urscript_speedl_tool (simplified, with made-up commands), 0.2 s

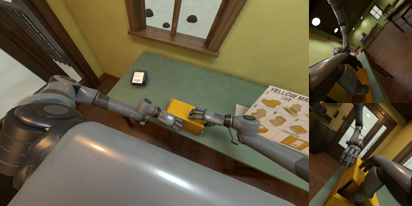R 249 574 210, -41 89 19, -80 -45 39, 80, tips 16 -1 124, 28 96 125, 6 95 124, -17 95 121. L 117 615 191, 51 86 -4, -74 46 49, 55, tips 17 -14 124, 27 -85 125, 6 -85 125, -16 -82 121. Base. Head 21 60. Camera 686, 0 87 50, 100 0 0

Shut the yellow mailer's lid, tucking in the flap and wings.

right: speedl(in_tool([-0.001, 0.002, -0.001, 0.02, 0.00, -0.01]), a=5)
right: rq_move(81)
right: set_thumb([0.007, 0.110, 0.019])
right: set_index([-0.005, -0.037, 0.002])
right: set_middle([0.000, -0.021, -0.002])
right: set_ring([0.005, -0.023, 0.000])
left: speedl(in_tool([0.000, 0.000, 0.000, 0.00, 0.00, 0.00]), a=5)
left: rq_move(111)
left: set_thumb([0.000, 0.000, 0.000])
left: set_index([0.000, 0.000, 0.000])
left: set_middle([0.000, 0.000, 0.000])
left: set_ring([0.000, 0.000, 0.000])
set_base([0.000, 0.000, 0.00])
set_head([0.00, 0.00])
